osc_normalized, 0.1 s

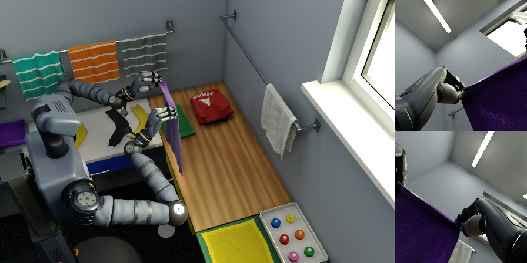R 515 14 1282, 99 9 -7, 6 10 99, 0, tips 14 40 124, 22 50 126, 5 50 126, -13 47 122, -28 49 109. L 544 215 1281, 97 -24 -7, -7 2 -100, 0, tips 15 -40 125, 21 -53 126, 2 -50 125, -12 -47 122, -28 -49 109. Base. Camera 91 -1083 2397, 30 62 -73, 90 -45 -1

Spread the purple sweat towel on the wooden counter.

[-0.051, -0.009, -0.027, 0.022, 0.029, 0.008, 1.00, 0.000, 0.000, 0.000, 0.000, 0.000, 0.000, 0.000, 0.000, 0.000, 0.000, 0.000, 0.000, 0.000, 0.000, 0.000, -0.053, -0.009, -0.029, 0.010, 0.021, -0.028, 1.00, 0.000, 0.000, 0.000, 0.000, 0.000, 0.000, 0.000, 0.000, 0.000, 0.000, 0.000, 0.000, 0.000, 0.000, 0.000, 0.000, 0.000, 0.000]
